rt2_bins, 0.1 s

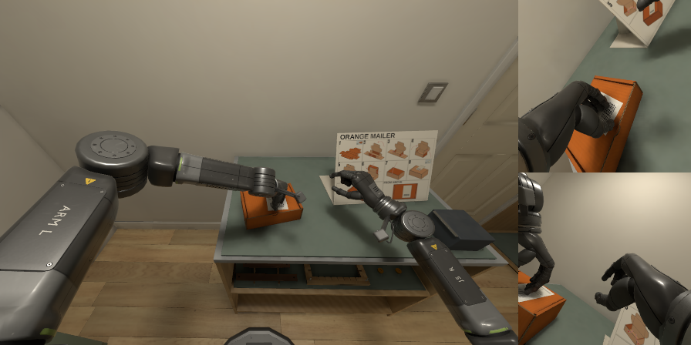R 518 -255 997, 69 53 -49, 44 24 87, 15, tips 15 25 124, 15 68 126, 7 43 75, -10 40 66, -21 39 60. L 512 -73 892, 1 -1 -100, -89 46 -1, 24, tips 15 -27 124, 21 -65 125, 4 -66 125, -12 -68 122, -27 -70 109. Base. Head 0 38. Camera 95 -2 1398, 76 0 -64, 0 -100 0

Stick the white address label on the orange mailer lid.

0 126 129 131 128 128 128 163 128 124 128 128 133 128 128 128 128 128 128 128 128 128 128 128 128 135 128 128 128 95 128 132 128 128 121 127 128 124 128 128 125 128 128 124 128 128 128 128 128 128
